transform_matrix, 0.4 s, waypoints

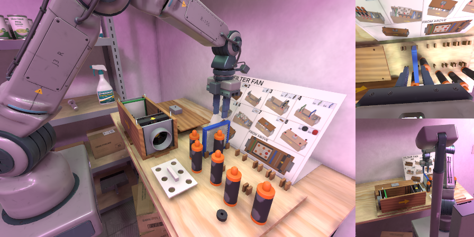R 617 -75 181, -1 0 -100, -4 -100 0, 32. Base. Camera 211 -458 416, 46 78 -42, 85 -53 -4
matrix: 0.999 -0.036 -0.006 0.617 -0.036 -0.999 0.005 -0.075 -0.006 -0.005 -1.000 0.181; gripper: 0.032
base: 0.000 0.000 0.000

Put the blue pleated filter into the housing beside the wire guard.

matrix: 0.999 -0.036 0.002 0.617 -0.036 -0.999 0.001 -0.077 0.002 -0.001 -1.000 0.086
